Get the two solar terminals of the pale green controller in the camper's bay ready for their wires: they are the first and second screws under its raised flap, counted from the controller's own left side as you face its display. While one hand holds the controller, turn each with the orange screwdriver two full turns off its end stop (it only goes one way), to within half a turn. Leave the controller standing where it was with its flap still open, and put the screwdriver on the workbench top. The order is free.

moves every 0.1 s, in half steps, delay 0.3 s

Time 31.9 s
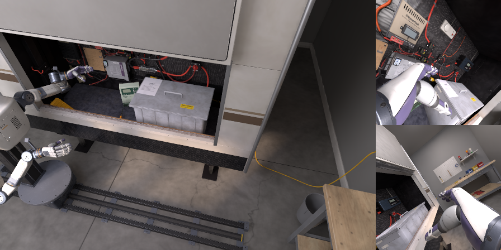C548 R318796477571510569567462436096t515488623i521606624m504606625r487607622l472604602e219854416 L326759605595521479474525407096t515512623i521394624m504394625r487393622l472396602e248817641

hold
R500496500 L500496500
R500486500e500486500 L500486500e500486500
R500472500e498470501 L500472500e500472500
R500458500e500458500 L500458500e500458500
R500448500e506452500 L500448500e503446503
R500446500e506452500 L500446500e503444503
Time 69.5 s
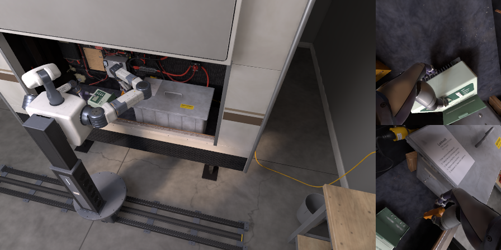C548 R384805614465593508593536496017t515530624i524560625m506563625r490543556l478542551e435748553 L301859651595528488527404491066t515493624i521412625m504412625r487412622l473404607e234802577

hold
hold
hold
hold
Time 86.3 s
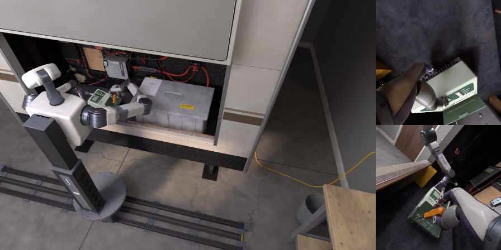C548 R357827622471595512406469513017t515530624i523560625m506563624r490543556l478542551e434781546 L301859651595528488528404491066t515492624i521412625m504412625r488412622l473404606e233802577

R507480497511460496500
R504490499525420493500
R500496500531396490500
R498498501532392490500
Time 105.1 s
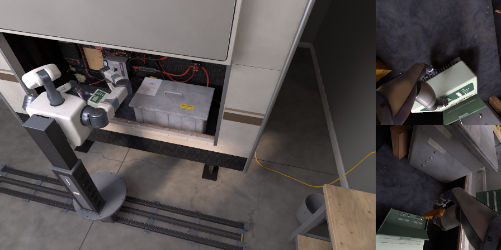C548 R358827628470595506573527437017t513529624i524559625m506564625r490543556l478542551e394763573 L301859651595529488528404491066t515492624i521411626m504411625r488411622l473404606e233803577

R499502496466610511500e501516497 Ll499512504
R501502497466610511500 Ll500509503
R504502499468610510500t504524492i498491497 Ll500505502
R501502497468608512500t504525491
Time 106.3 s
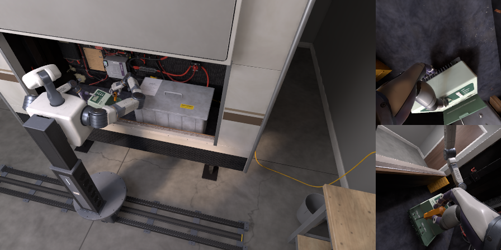C548 R358827628471595511405472489017t514530624i523560625m506564625r490543556l478542551e427781553 L301859651595529488528404491066t515493624i520412626m504412625r488412622l472404607e233803577

hold
hold
R506490498
R508480499502494499500
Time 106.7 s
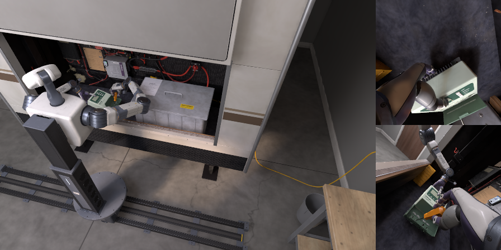C548 R358827628470595512406469511017t514530624i523560625m506564625r490543556l478542551e430782550 L301859651595529488528404491066t515493624i520412626m504412625r488412622l472404607e233803577

R506480500513460495500
R502488499525420493500
R498496501531398490500
R498498501532392490500
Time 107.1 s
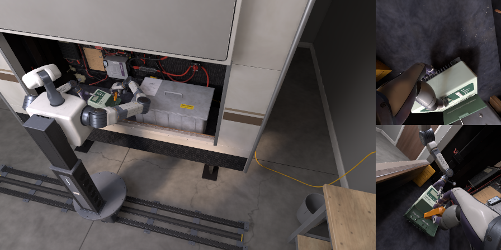C548 R359825628470595512405469507017t515530624i523560625m506564624r490543556l478542551e429781552 L301859651595529488528404491066t515493624i520412626m504412625r488412622l472404607e233803577

R497496499532392490500
R499496498532390490500
R499496498532390488500
R497496499532390488500
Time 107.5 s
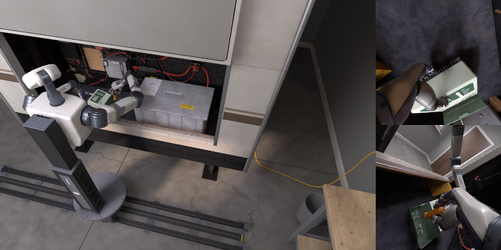C548 R359824628468594511422481440017t515530624i523560625m506563624r490543556l478542551e410775565 L301859651595529488528404491066t515493624i520412626m504412625r488412622l472404607e233803577

R497496499534390487500e432454524 Ll502502501
R500496500534390487500
R504496499534392487500
R501498497532392488500
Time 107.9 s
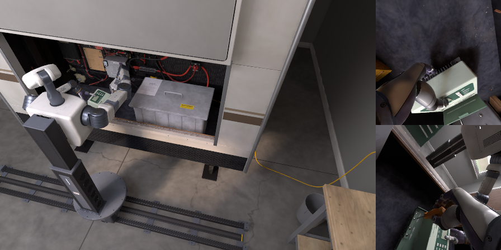C548 R358824628467594508485503401017t515530624i523560625m506563624r490543556l478542551e392766573 L301859651595529488528404491066t515493624i520412626m504412625r488412622l472404607e233803577

R502498499532392488500
R500498500532392490500
R500496500532392490500 Li500525497l501501500
R501498497532394490500
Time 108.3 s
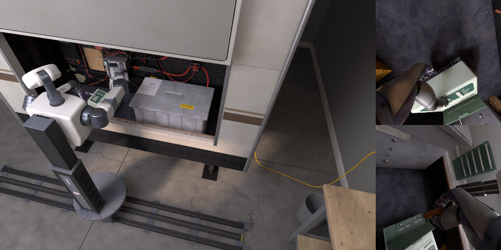C548 R358824628470595506557524421017t515530624i523560625m506563624r490543556l478542551e394759573 L301859651595529488528404491066t515493624i520412626m504412625r488412622l473404607e233803577

R501498497532394490500i498490496m500486494e562478483
R499498498532394490500
R499498498532394490500
R499496498533394492500
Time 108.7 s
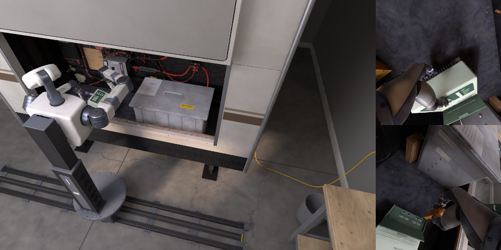C548 R359824628472596506595528488017t515530624i523560625m506563624r490543556l478542551e406753570 L301859651595529488528404491066t515493624i521412626m504412625r488412622l473404606e233803577

R499498498531394492500
R499498498531400490500
R501498497521436494500t502526490
hold
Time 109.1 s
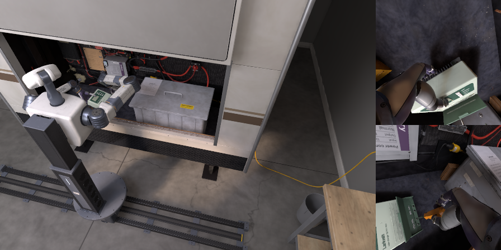C548 R358824628474596507577516562017t515530624i523560625m507563624r490543556l478542551e420749564 L301859651595529488528404491066t515493624i521412626m504412625r488412622l473404606e233803577

R500498500501496502500
hold
hold
hold
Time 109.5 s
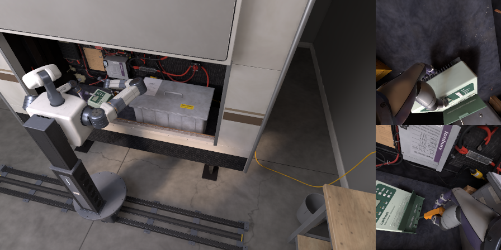C548 R358824628474596509548505587017t515530624i523560625m507564624r490543556l478542551e426749560 L301859651595529488528404491066t515493624i521412626m504412625r488412622l473404606e233803577

R501502497500502500500
R501504497497504499500
R499506498
R499508498
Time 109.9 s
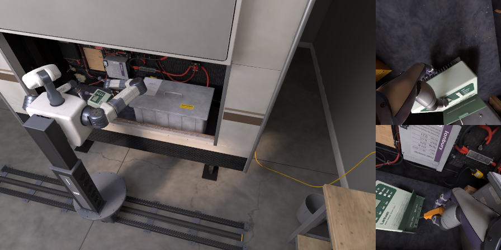C548 R358824628474596508549506587017t515530624i523560625m507564625r490543556l478542551e426749560 L301859651595529488528404491066t515493624i521412626m504412625r488412622l473404606e233803577

R497512499 Ll500502501
R496514500
R497510499
hold
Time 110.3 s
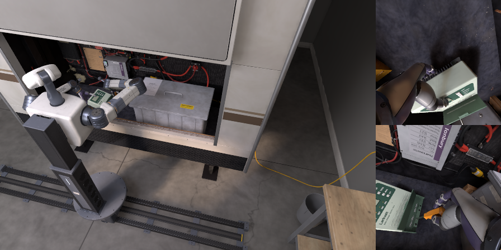C548 R358826628475596507550506586017t515530624i523560625m507564625r490543556l478542551e425750561 L301859651595529488528404491066t515493624i521412626m504412625r488412622l473404606e233803577

hold
R499502498486542503500
R499502498473584508500
R496502500468604510500
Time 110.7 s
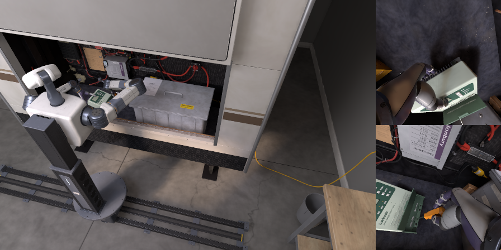C548 R358827628475596508550506586017t515530624i523560625m507564624r490543556l478542551e424751561 L301859651595529488528404491066t515493624i521412626m504412625r488412622l473404607e233803577

R497502499467608508500
R499502496465610509500
R499504496465608509500
R499504496466608511500
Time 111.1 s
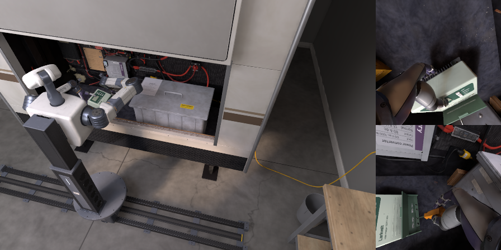C548 R358827629473596506586521546017t515530624i523560625m507564624r490543556l478542551e412754568 L301859651595529488528404491066t515493624i521412626m504412625r488412622l473404607e233803577

R499502496466608511500
R499502496466610511500
R499504498465608509500
R501504497466608511500
